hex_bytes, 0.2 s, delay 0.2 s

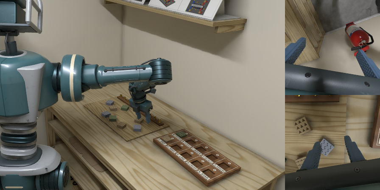R 45 728 1338, 21 95 24, 77 0 -64, 51. L -622 316 1311, 0 100 0, -100 0 -7, 110. Base. Camera 1688, 2 41 91, 100 -5 0

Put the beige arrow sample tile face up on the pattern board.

74F6548208217CD7528A4800800800800800800000800800800
